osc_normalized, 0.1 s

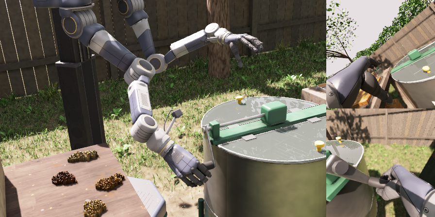R 639 -457 841, 48 43 -77, 71 -70 6, 0, tips 13 37 124, 21 53 126, 4 49 125, -12 50 122, -28 52 109. L 657 113 1055, 59 -39 -71, -59 39 -71, 96, tips 15 12 123, 21 -106 124, 4 -106 125, -13 -107 122, -28 -104 102. Camera 919 -1382 1488, -37 84 -40, 92 38 -6

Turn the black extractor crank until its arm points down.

[-0.043, 0.047, -0.020, 0.012, 0.008, 0.005, 1.00, 0.003, 0.065, -0.027, -0.008, -0.038, -0.015, 0.000, -0.020, -0.005, 0.000, 0.000, 0.000, 0.000, 0.000, 0.000, -0.004, 0.009, 0.001, -0.005, -0.002, 0.003, -1.00, 0.000, 0.000, 0.000, 0.000, 0.000, 0.000, 0.000, 0.000, 0.000, 0.000, 0.000, 0.000, 0.000, 0.000, 0.000]
